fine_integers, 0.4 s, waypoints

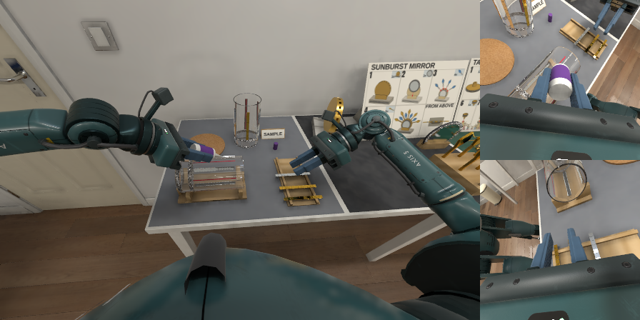R 410 -217 106, -5 82 -56, 98 -8 -20, 26. L 426 34 180, 31 -69 -65, -91 -41 0, 31. Base. Head -8 45. Camera 110 -11 463, 70 -10 -71, -14 -99 0
41014,-21708,10606,-17385,-14437,-7029,2594,42601,3418,18008,21011,-13621,9601,3088,0,0,0,-1410,7883

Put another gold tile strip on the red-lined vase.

40383,-27992,6324,-17233,-15868,-8847,2594,43158,270,16502,21011,-13586,9664,2559,-1,-2,-1,-1400,7872
